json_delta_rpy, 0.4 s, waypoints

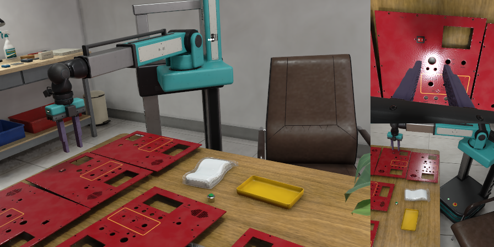R 557 -518 121, 0 0 -100, -60 80 0, 44. Camera 1887 -301 612, -94 14 -32, 18 98 -8

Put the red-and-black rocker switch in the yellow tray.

{"arm": {"position": {"x": -13.5, "y": -56.9, "z": -50.4}, "rotation": {"roll": -0.3, "pitch": -0.2, "yaw": 4.4}}}
